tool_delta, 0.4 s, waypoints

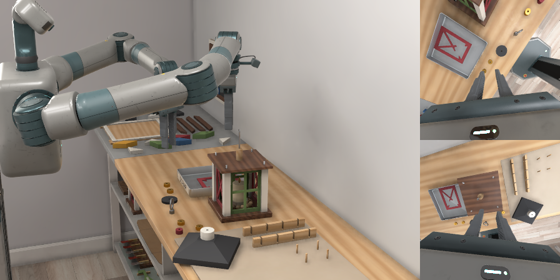R 56 599 1979, 1 100 0, -6 0 -100, 37. L -151 729 2175, 0 100 0, -57 0 -82, 31. Base. Camera 918, 0 31 95, 100 1 0

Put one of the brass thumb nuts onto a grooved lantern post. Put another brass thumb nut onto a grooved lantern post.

R439579552500499472500 L500501515500500494506 B500500500
